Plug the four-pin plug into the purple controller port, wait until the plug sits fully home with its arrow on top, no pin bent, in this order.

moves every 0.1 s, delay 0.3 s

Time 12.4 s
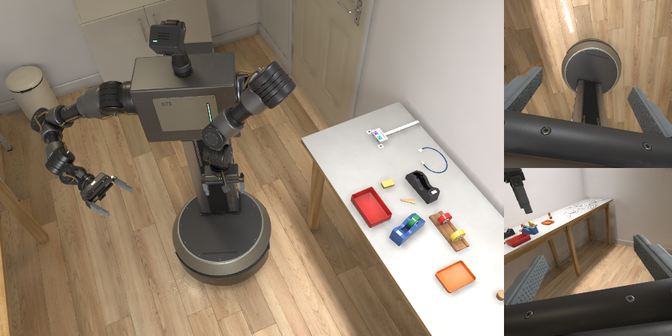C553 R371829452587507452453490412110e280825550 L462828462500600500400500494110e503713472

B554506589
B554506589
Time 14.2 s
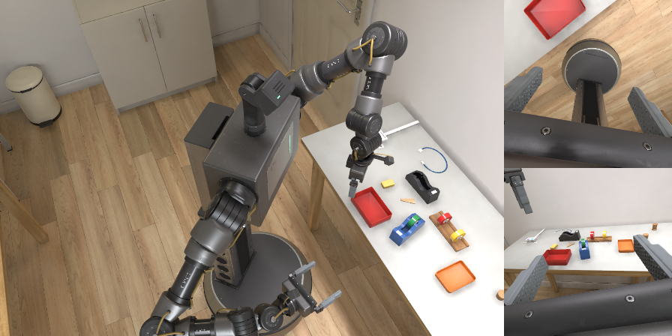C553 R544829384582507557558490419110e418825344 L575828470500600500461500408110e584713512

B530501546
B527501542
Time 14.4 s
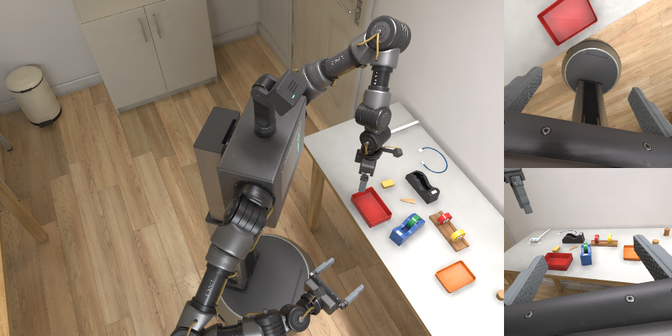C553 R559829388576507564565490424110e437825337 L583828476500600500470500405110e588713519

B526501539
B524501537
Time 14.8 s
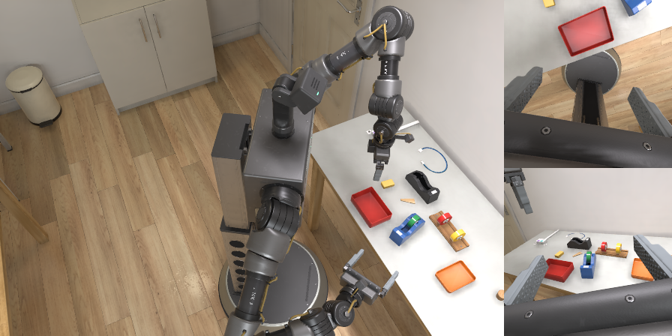C553 R583829396566507575575490435110e471824328 L594828487500600500484500401110e593713531

B515500524
B512500522
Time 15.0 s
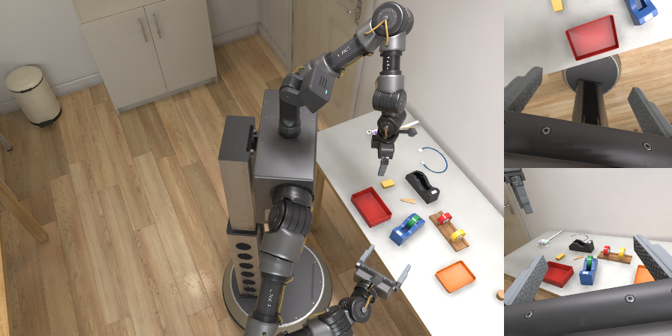C553 R592829401562507578579490439110e486824326 L598828492500600500489500401110e594713536

B509500518
R498500499 L499500499 B507500514
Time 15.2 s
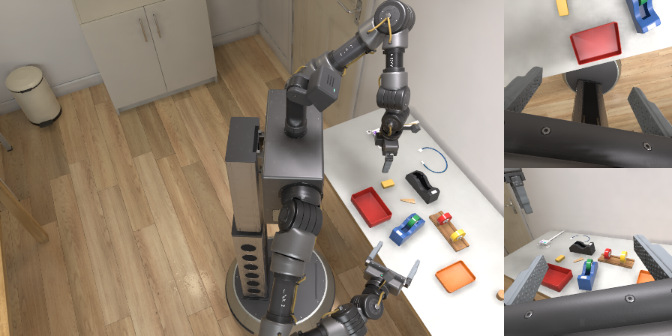C553 R599829404559507581581490442110e495824325 L601828495500600500493500400110e596713539

B505500509
hold
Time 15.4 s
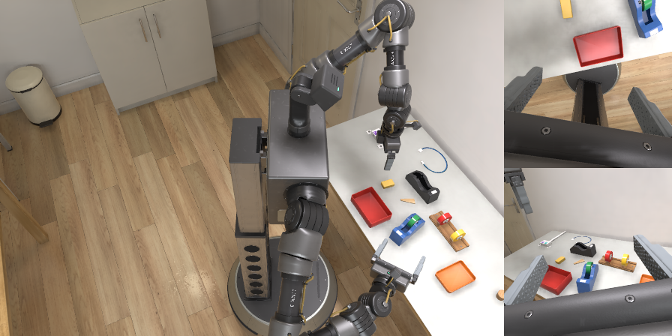C553 R603829406556507582582490444110e502824325 L602828498500600500496500400110e596713541

hold
hold
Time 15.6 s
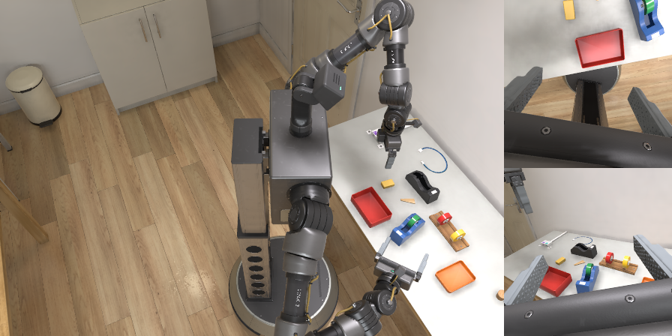C553 R605829407555507583583490445110e507824324 L603828499500600500497500400110e596713543

hold
hold
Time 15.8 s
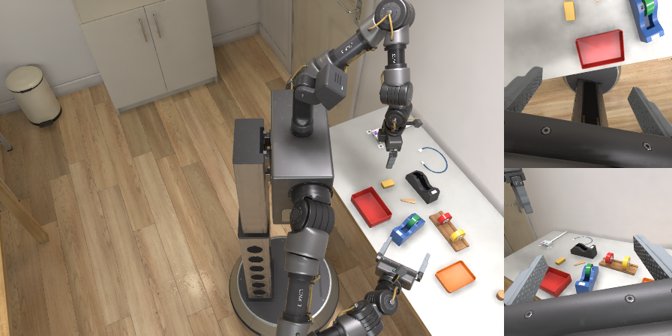C553 R606829407555507583583490446110e508824324 L604829499500600500498500400110e597714543

L501500501
hold
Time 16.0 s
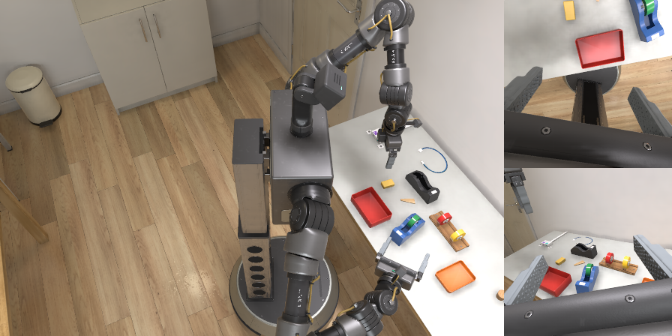C553 R605829407555507583583490446110e508824324 L603828499500600500498500400110e597714543

hold
hold
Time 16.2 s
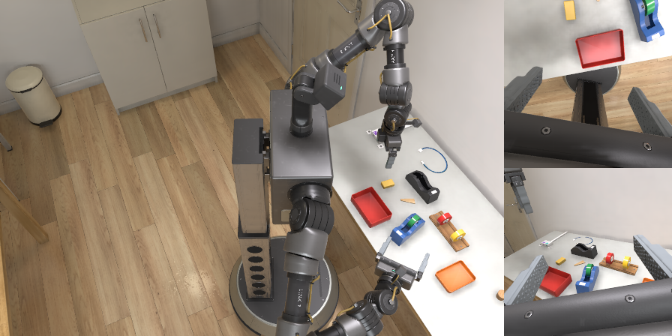C553 R605829408555507583584490446110e508824324 L603828499500600500498500400110e597714543

hold
L500500500500499500500
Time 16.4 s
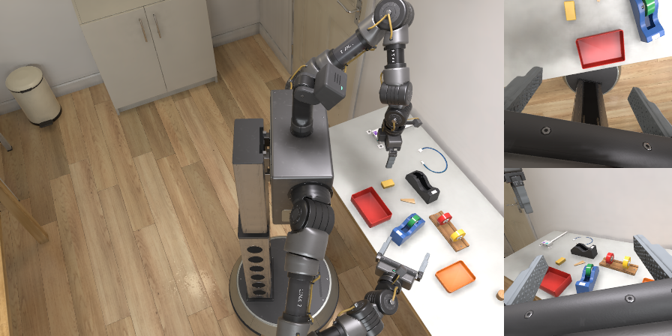C553 R605829408555507583584490446110e508824324 L603828499500600500498500400110e596714543

L502501498499497500500
L503501496498494500500
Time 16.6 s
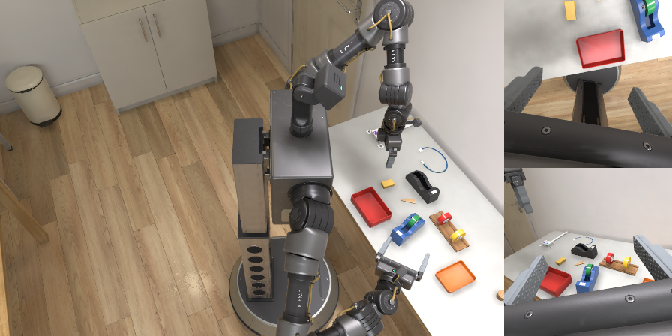C553 R605829408555507583584490446110e508824324 L603828499500600500498500400110e596714543

L505502495497491499500
L506502494497487499500e507508506
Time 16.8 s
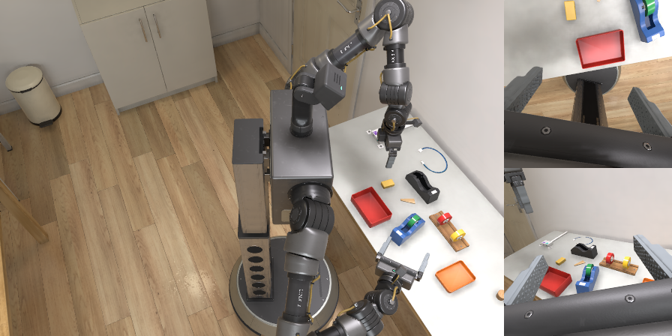C553 R605829408555507583584490446110e508824324 L603828499500600500499500400110e596714543

L508503492496484500500e510512507
L510504490495481500500e511513508
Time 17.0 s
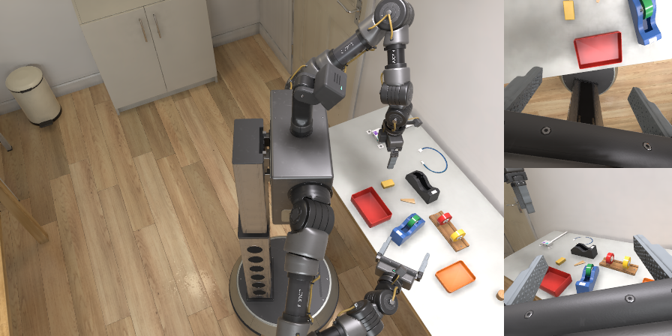C553 R605829408555507583584490446110e508824324 L604829498500600498503498400110e597714544

L512504489494477500500e511514509
L513504488493474500500e512516510
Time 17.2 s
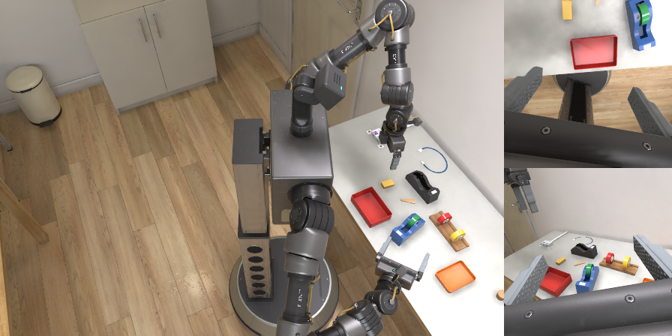C553 R605829408555507583584490446110e508824324 L605829497501600496513496401110e598715545

L514504487493471501500e513519511
L516505487492468502500e514521512
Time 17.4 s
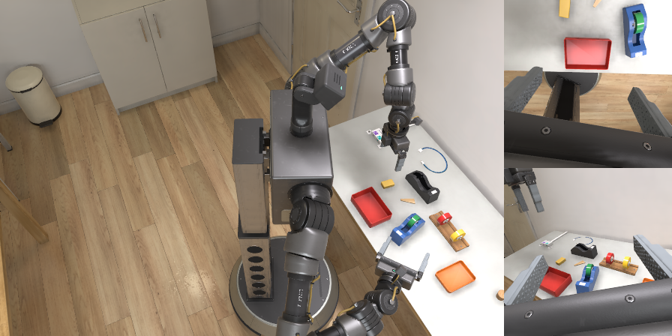C553 R605829408555507583584490446110e508824324 L608830495502600493526493404110e600718546

L518506488491465503500e514523514
L521506489490463503500e514524515
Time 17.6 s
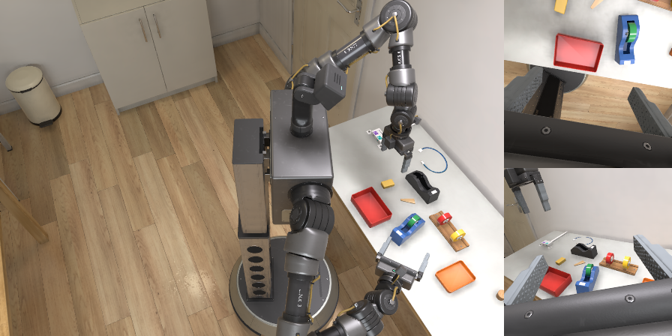C553 R605829408555507583584490446110e508824324 L610831493503599489544488411110e602721548

L522507490490460504500e514526515
L524507491490457506500e514529516
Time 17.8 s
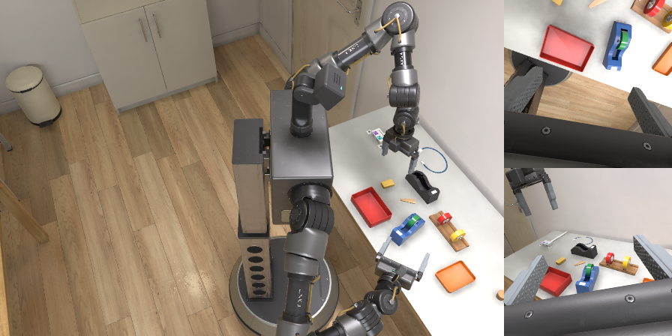C553 R605829407555507583584490446110e508824324 L614832490505599484563485424110e605725551

L525508493489455507500e513531517
L526509496488454508500e511531518
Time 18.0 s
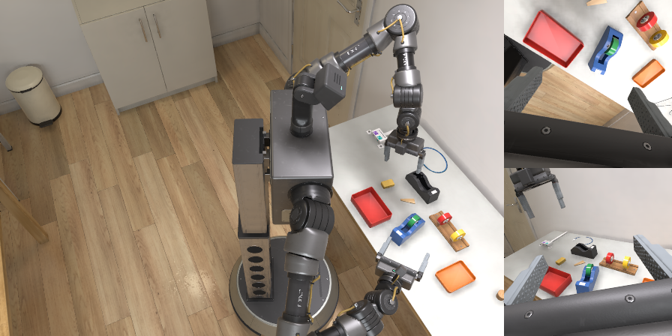C553 R605829408555507583584490446110e508824324 L618833488507598479581482444110e608730554

L527510499488452509500e510532518
L528511503488450510500e508533518
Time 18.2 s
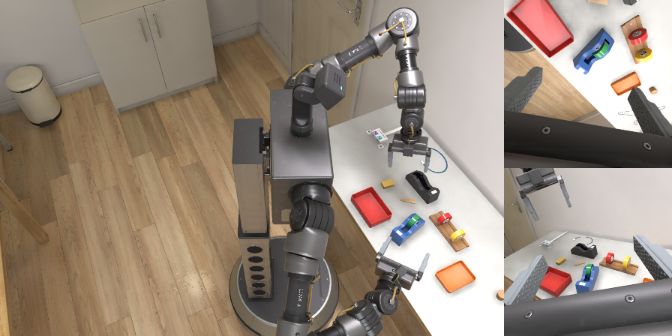C553 R605829408555507583584490446110e508824324 L623834486510596475595483472110e611735557

L529513507488449511500e507535519
L529514510487448512500e505535519
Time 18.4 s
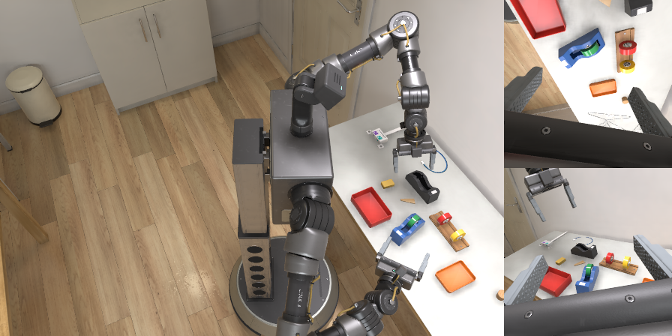C553 R605829407555507583584490446110e508824324 L628836486514595471599487505110e613741560

L529516514487447512500e504537518
L527518517488447512500e502536519
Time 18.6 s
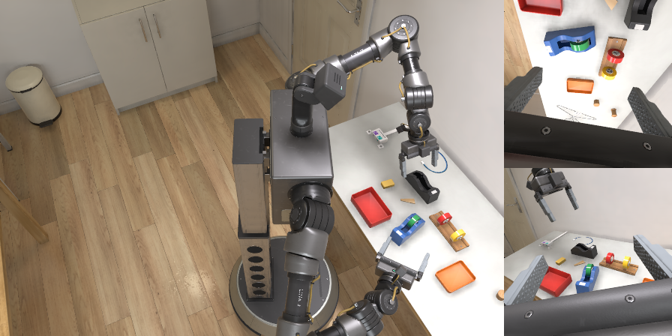C553 R605829408555507583584490446110e508824324 L634839487517593468592496539110e614748564

L526520521488447513500e500535519
L525521525487447513500e498533518
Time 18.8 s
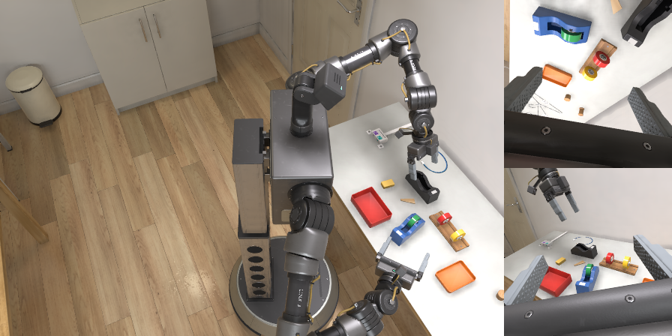C553 R605829407555507583584490446110e508824324 L640841489521592467572508569110e615755568

L524523529488448512500e496532519
L521524531489449511500e494532519
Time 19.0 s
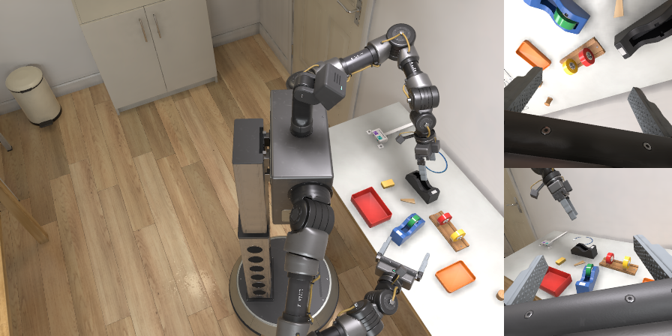C553 R605829408555507583584490446110e508824324 L645845493526591468541520589110e616762571

L518525534489451511500e495531518
L515525535490452510500e493528517
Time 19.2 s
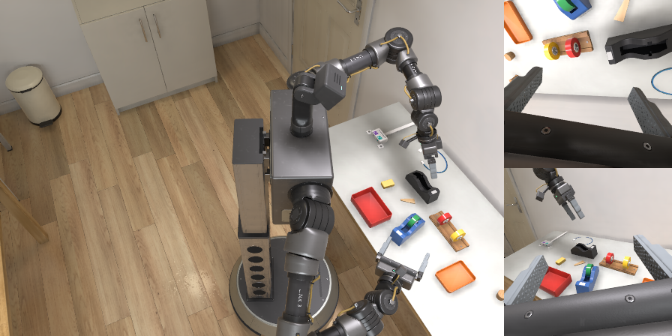C553 R605829407555507583584490446110e508824324 L650850498529591469505531595110e615769575

L513526536491453509500e492528516
L510525537491455508500e490526516
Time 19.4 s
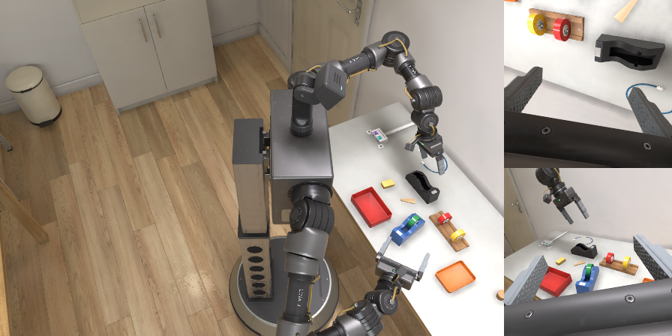C553 R605829408555507583584490446110e508824324 L654854504532591473470537588110e614775579

L508524538492458507500e490523514
L504524537493461506500e490521513
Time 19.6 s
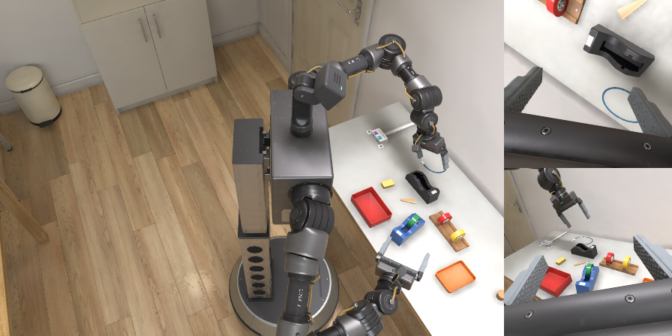C553 R605829408555507583584490446110e508824324 L657860512534591477441539570110e613781582

L503522535494463505500e491518511
L501520534495465504500e490517512
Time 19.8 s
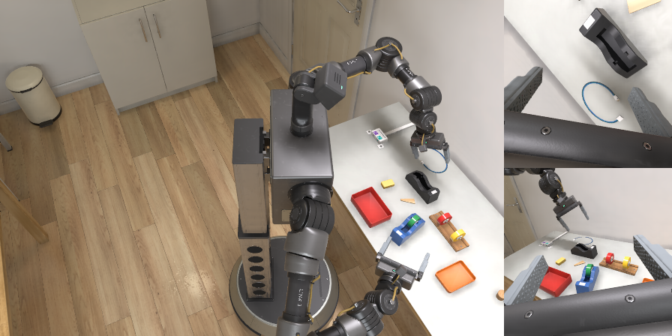C553 R605829407555507583584490446110e508824324 L658865519535592482420539546110e611787585

L500519532496469504500e491516510
L498517528496473503500
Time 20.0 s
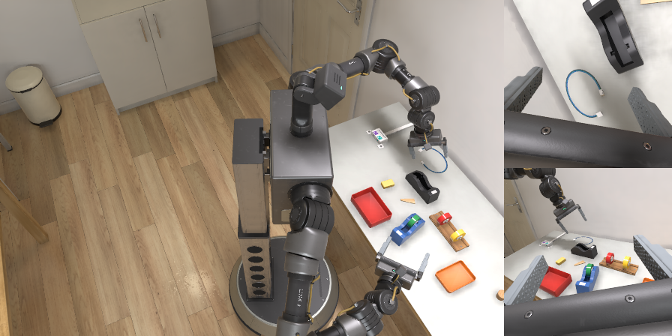C553 R605829408555507583584490446110e508824324 L659869526535593487410537521110e609791588

L498515526497476502500
L497512522498479501500
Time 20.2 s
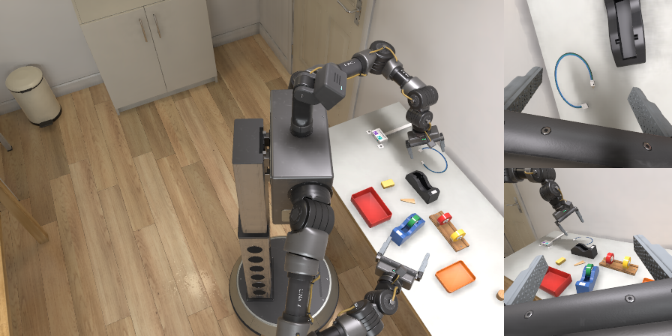C553 R605829408555507583584490446110e508824324 L659873533535593492406535498110e607794590

L498509518498483501500
L497508514499487501500
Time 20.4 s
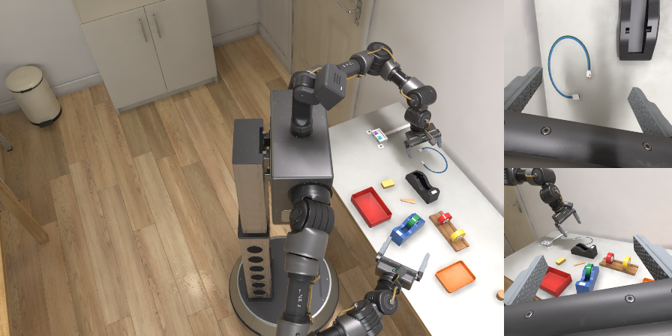C553 R605829408555507583584490446110e508824324 L658877539534594496408533480110e605797592

L498506511499491501500
L499503506
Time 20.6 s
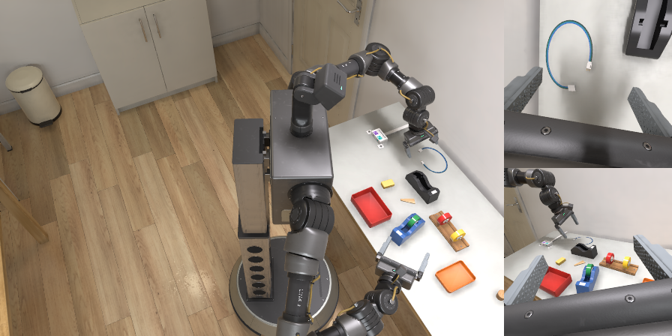C553 R605829408555507583584490446110e508824324 L658879543534594499411532467110e603799593

L500501503500498500500
L500500500
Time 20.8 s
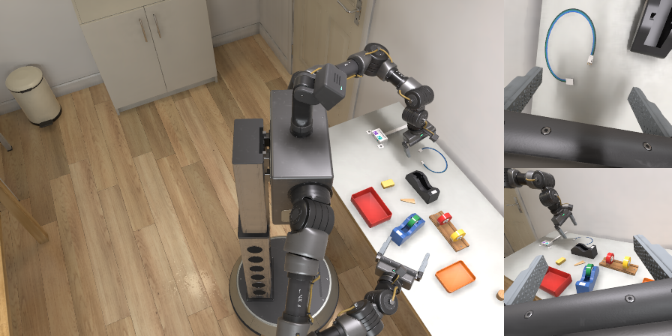C553 R605829408555507583584490446110e508824324 L657881546533594501414531459110e603800594

hold
hold
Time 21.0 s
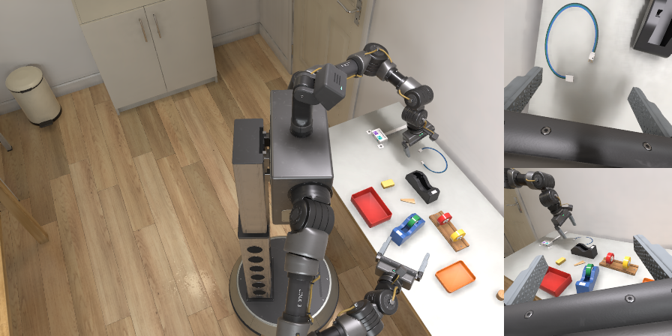C553 R605829408555507583584490446110e508824324 L657881547533594501415530457110e602800595

hold
L501504499500501502460
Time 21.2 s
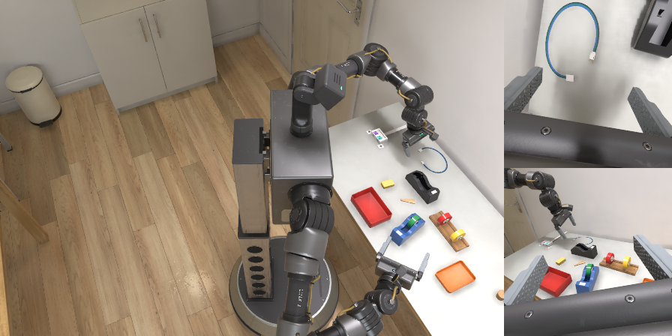C553 R605829408555507583584490446110e508824324 L657881547533594502415531456110e602800595

L503509498500502505460
L507518496500502508460
L511525495500503512460
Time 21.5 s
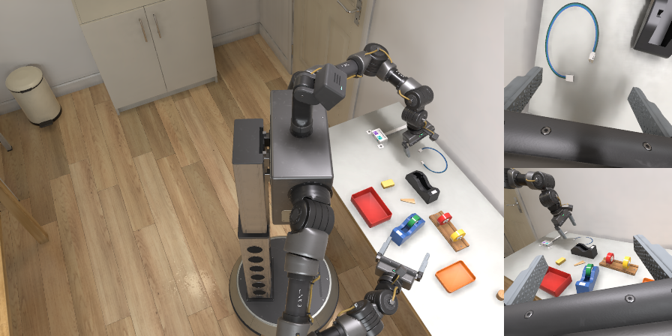C553 R605829408555507583584490446110e508824324 L657881547533594502415531457110e602800594

L513530494500504514460
L514531494501504515460
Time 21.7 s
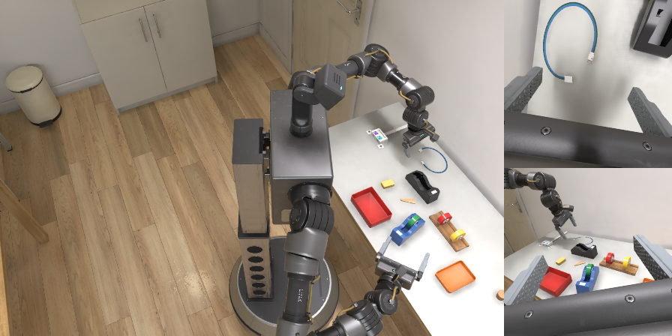C553 R605829408555507583584490446110e508824324 L658883546531595501414528458104e603801593

L512530494501503514461
L510528494500503512500
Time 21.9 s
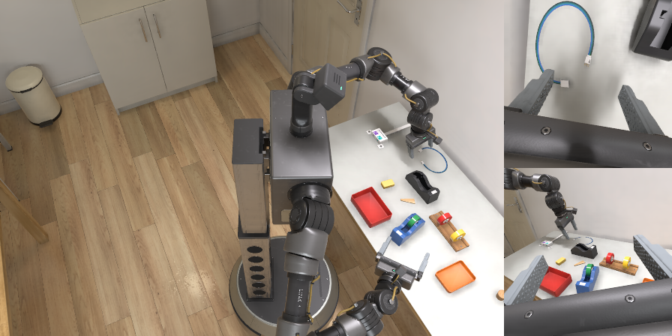C553 R605829408555507583584490446110e508824324 L660887545523597501411521459076e606803588

L507524497500502508500
L504519499
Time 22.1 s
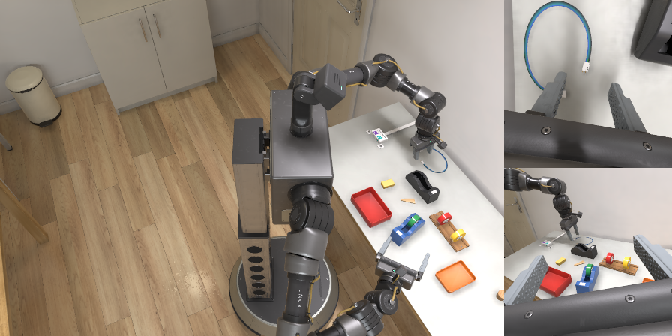C553 R605829408555507583584490446110e508824324 L663894544513599500408512462047e610805580

L502514500501500501500
L500510500
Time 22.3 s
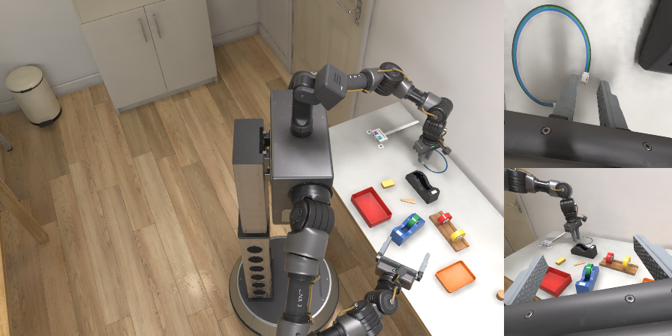C553 R605829408555507583584490446110e508824324 L665900543504600500407503464022e614807571

L500506501
L500505501
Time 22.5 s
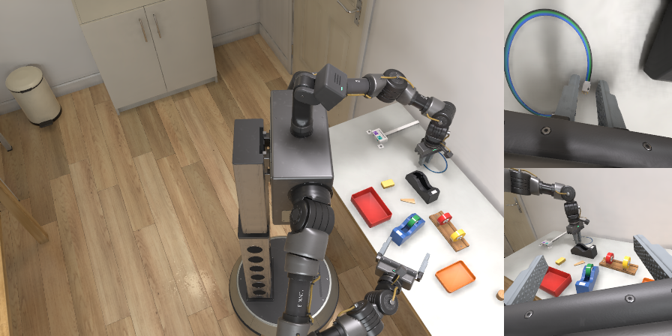C553 R605829407555507583584490446110e508824324 L666904543500600500406500465022e615809565

hold
hold
